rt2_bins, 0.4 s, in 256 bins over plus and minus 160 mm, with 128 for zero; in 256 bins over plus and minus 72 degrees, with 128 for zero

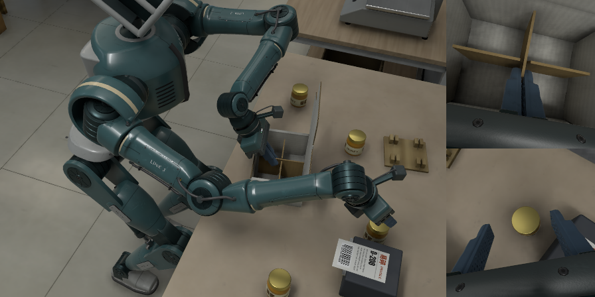R 706 -179 130, 41 45 -80, 74 -68 0, 72. L 429 -54 62, 55 8 -83, 15 -99 0, 2. Base. Camera 584 -908 1001, -23 65 -72, 94 34 1

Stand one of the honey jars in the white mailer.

0 128 128 128 128 128 128 88 128 128 129 128 128 128 209 128 128 128
